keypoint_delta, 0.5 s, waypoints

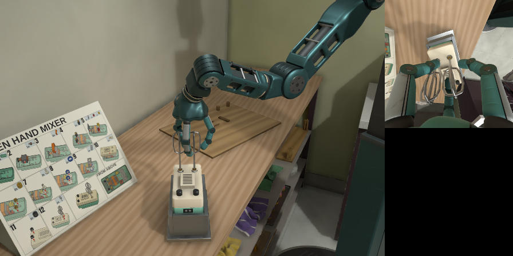R -6 498 878, 4 100 -4, 71 -6 -71, 44, tips 0 -30 153, 26 15 152, -26 15 152. Base. Camera 702, -1 45 89, 100 1 0

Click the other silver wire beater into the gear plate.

R499469500497500503503499497t500500500i500500500m499500501 B500500500
